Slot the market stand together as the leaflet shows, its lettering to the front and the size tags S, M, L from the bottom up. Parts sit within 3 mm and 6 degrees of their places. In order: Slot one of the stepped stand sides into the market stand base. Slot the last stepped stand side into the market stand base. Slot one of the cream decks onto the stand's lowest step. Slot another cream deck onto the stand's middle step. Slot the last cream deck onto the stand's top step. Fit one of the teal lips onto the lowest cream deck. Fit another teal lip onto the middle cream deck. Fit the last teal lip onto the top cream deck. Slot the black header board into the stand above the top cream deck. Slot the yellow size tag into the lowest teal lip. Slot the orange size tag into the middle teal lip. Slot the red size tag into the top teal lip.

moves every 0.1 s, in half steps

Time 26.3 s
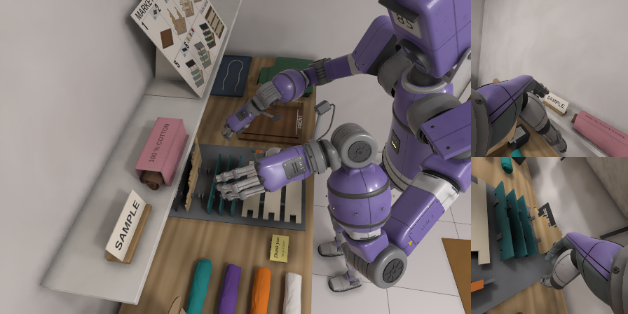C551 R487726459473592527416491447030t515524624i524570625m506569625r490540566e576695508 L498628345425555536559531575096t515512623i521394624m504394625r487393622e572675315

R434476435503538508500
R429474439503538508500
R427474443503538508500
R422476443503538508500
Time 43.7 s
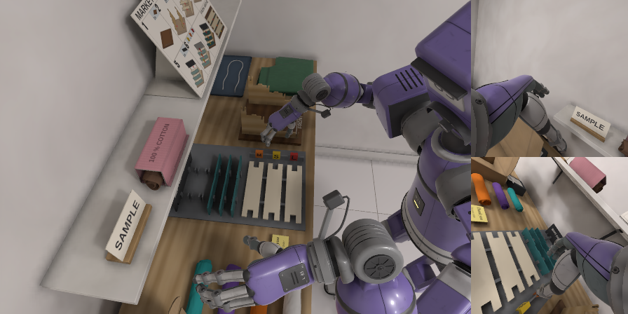C551 R529710435487599508409491460068t515505624i523588626m506588625r490540566e620692468 L493628297427555540563531571096t515512623i521394624m504394625r487393622e565675264

R512586449492532495500e520560442
R518580450494534494500
R524582446494536494500
R531574444492534495500
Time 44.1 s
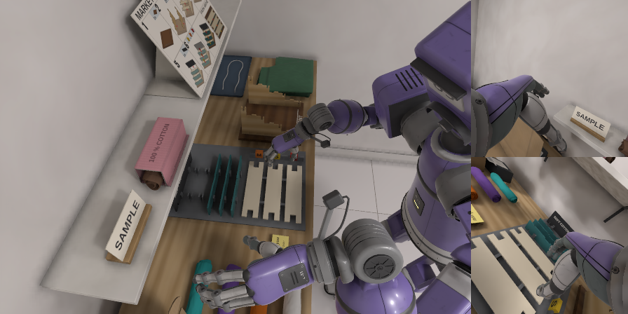C551 R533727424492600506401493484068t515505624i523588626m506588625r490540566e625704455 L493628298427555540563531571096t515512623i521394624m504394625r487393622e565675264

R537570443492532495500
R542560444494532494500
R542550447494528494500
R533536459495522496500
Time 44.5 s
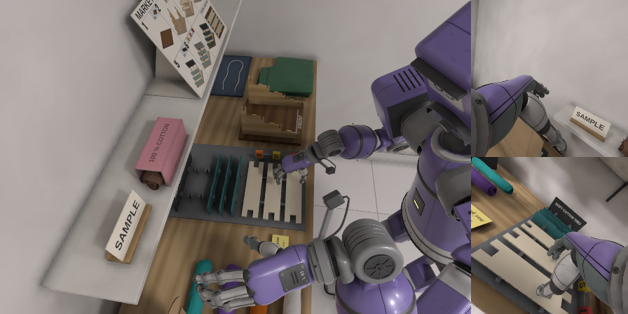C551 R541740412497600501400497507068t515505624i523588626m506588625r490540566e635712437 L493628297427555540563531571096t515512623i521394624m504394625r487393622e565675264

R524524475498514497500
R513512487
R505504497500502500500
hold
